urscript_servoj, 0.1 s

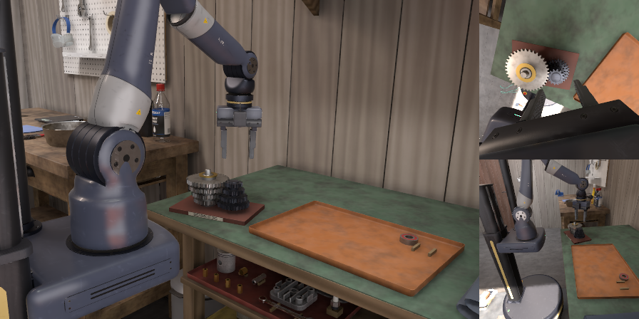R joints -6 23 97 0 61 -43, 449 35 164, -1 1 -100, 76 -65 -1, 59. Torso joints 525. Base. Camera -332 -749 422, 69 68 -24, 71 -71 2
servoj([-0.1084, 0.3991, 1.6852, -0.0002, 1.0624, -0.7485])
rq_move(118)
set_torso([0.525])
set_base([0.000, 0.000, 0.0000])

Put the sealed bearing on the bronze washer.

servoj([0.0220, 0.4360, 1.6315, -0.0036, 1.0711, -0.8337])
set_base([0.000, 0.000, 0.0005])
